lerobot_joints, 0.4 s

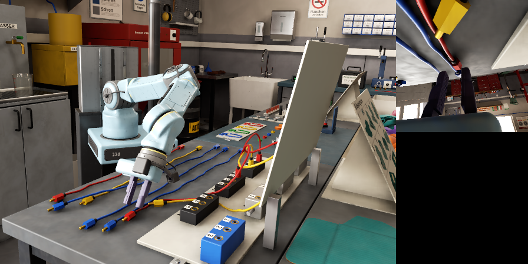R joints -21 74 -64 64 39 52 8, 780 -135 37, 33 -42 -85, 79 61 0, 22. Torso joints 522. Camera 1506 -349 393, -87 43 -24, 43 90 4
{"j1.pos": -20.7, "j2.pos": 74.4, "j3.pos": -64.4, "j4.pos": 64.4, "j5.pos": 38.7, "j6.pos": 51.7, "j7.pos": 8.2, "grip.pos": 31, "t1.pos": 521.6}

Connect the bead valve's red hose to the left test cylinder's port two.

{"j1.pos": -19.0, "j2.pos": 76.9, "j3.pos": -63.8, "j4.pos": 62.0, "j5.pos": 39.7, "j6.pos": 50.1, "j7.pos": 9.7, "grip.pos": 31, "t1.pos": 521.6}
